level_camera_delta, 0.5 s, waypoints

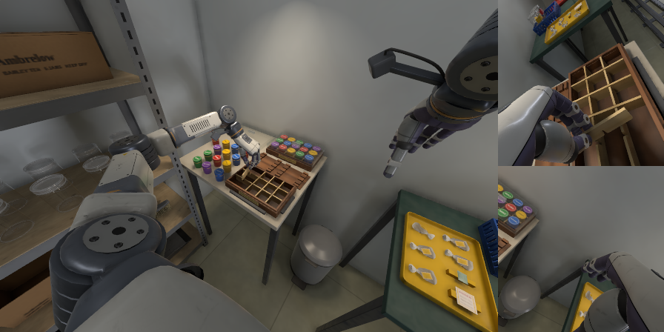R 301 209 275, 0 100 0, 64 0 77, 96, tips 15 -12 123, 21 106 124, 4 106 125, -13 107 122, -28 104 102. L 3 459 545, 3 100 0, -90 3 42, 0, tips 15 -42 124, 25 -54 125, 6 -54 125, -10 -40 61, -19 -34 61. Base. Camera 544, 0 65 76, 100 0 0

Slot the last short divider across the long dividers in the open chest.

R500500500 L489506485500528501501t506461476i494521489m499520488r500500500l501500500
